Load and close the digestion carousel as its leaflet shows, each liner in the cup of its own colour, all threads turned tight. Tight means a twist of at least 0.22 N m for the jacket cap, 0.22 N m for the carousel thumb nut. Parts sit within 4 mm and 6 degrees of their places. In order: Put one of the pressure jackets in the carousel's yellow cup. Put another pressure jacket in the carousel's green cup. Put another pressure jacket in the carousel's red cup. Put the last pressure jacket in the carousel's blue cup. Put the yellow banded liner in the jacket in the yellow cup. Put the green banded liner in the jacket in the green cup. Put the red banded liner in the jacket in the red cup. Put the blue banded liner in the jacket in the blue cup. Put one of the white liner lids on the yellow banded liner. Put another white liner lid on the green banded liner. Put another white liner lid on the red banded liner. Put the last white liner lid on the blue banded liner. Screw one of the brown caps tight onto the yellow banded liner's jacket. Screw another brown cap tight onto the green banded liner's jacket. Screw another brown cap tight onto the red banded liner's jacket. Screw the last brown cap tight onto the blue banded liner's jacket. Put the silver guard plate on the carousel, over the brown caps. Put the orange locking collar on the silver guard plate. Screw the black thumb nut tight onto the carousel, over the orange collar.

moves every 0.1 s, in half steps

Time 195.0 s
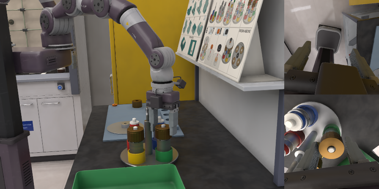C513 R512580474500600500586500448060e470479510 L393551659500600501595500470094e363438630

R498498500500382500500
R498498502500382500500
R498498502500384500500
R496498501500384500500
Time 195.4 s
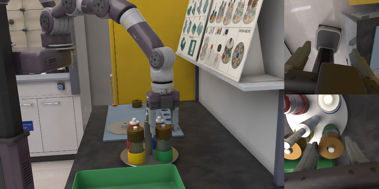C513 R512580474500600500594500533060e470479510 L393551659500600501595500470094e363438630

R496498501500384500500
R498498500500396500500
R498498500500412500460
R498498500500444500460
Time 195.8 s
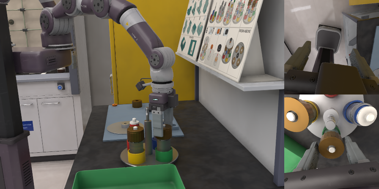C513 R512580474500600500543500590052e470479510 L393551659500600501595500470094e363438630

R498498502500478500490
R498498502500496500490
R498498502500504500490
R498498502500530500500
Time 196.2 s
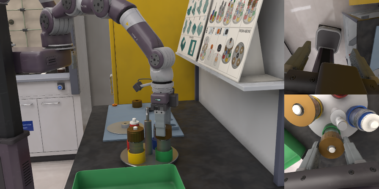C513 R512580474500600500535500594052e470479510 L393551659500600501595500470094e363438630

R498500502500562500500
R498500502500590500500
R498502502500606500500
R498502502500614500500
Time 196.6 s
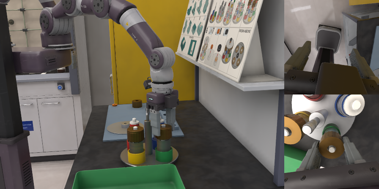C513 R512580474500600500583500555052e470480510 L393551659500600501595500470094e363438630

R498502502500618500500
R498502502500620500500
R498502502500616500500
R498502502500604500500
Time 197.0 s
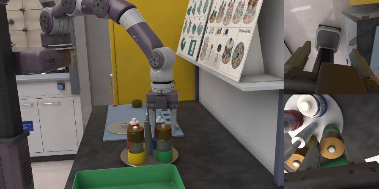C513 R512580474500600500596500471052e470480510 L393551659500600501595500470094e363438630

R498502502500592500500
R499502496502576502500
R500500490507564503500
R499502484509556504500
